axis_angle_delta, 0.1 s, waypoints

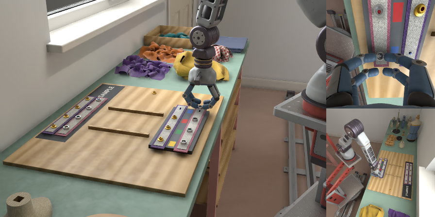R 353 -412 39, 0 0 -100, 48 -88 0, 14, tips 19 -16 131, 18 14 131, -18 11 130, -18 -12 130. Base. Camera 1322 362 581, -65 -64 -41, -71 71 0

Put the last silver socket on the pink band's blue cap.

position: 0.0 0.0 -1.0; rotation: -0.32 0.90 0.30 0.3; gripper: 1.2; thumb: 0.0 0.1 -0.1; index: 0.0 -0.1 0.0; middle: 0.0 0.0 0.0; ring: 0.0 0.1 0.0
base: 0.0 0.0 0.0
